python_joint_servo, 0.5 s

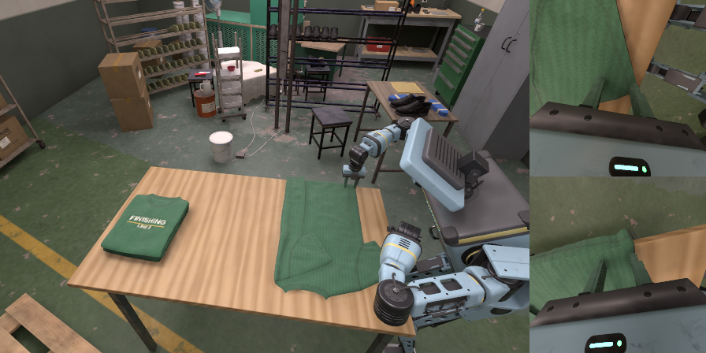R joints -30 99 51 123 88 -78 -49, 396 -399 20, -1 1 -100, -100 -1 1, 42. L joints 120 24 -98 141 -98 86 28, 274 78 20, -1 1 -100, -100 -1 1, 45. Torso joints 339. Base. Camera 707 783 1045, 10 -75 -65, -99 -14 1
right.servo_j([-0.520, 1.734, 0.886, 2.154, 1.539, -1.368, -0.854])
right.gripper.move(0.042)
left.servo_j([2.088, 0.420, -1.714, 2.463, -1.702, 1.503, 0.487])
left.gripper.move(0.045)
torso.move(0.339)
base.move(0.000, 0.000, 0.000)

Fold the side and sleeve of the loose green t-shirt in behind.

right.servo_j([-0.532, 1.754, 0.877, 2.133, 1.538, -1.344, -0.858])
right.gripper.move(0.028)
left.servo_j([2.084, 0.425, -1.718, 2.449, -1.707, 1.501, 0.469])
left.gripper.move(0.030)
